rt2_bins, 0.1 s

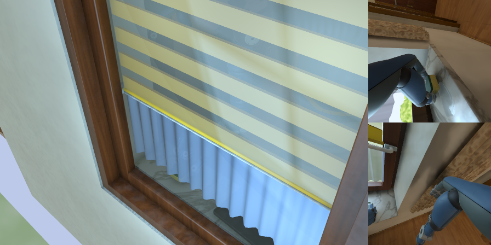R 735 -31 1349, 0 0 -100, 100 0 0, 154, tips 26 -17 196, 37 167 199, 7 168 200, -22 168 194. L 715 293 940, 53 55 -64, -72 69 -1, 25, tips 26 -38 198, 28 -109 201, 11 -70 117, -18 -65 104. Camera 719 1391 2129, -1 -76 -65, -100 5 -4

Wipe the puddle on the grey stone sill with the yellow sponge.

0 128 128 128 128 128 128 0 128 128 128 128 128 128 128 128 128 128 128 128 121 131 126 129 127 127 238 128 128 128 128 128 128 128 128 128 128 128 128
